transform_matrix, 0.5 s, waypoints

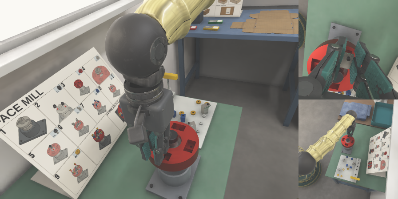R 763 194 188, 0 -1 -100, 98 -20 1, 17. Base. Camera 658 434 522, 30 -73 -61, -95 -28 -14
matrix: 0.200 0.980 0.004 0.763 0.980 -0.200 -0.007 0.194 -0.006 0.006 -1.000 0.188; gripper: 0.017
base: 0.000 0.000 0.000

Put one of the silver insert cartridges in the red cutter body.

matrix: 0.200 0.980 0.005 0.763 0.980 -0.200 -0.008 0.193 -0.007 0.006 -1.000 0.176; gripper: 0.000
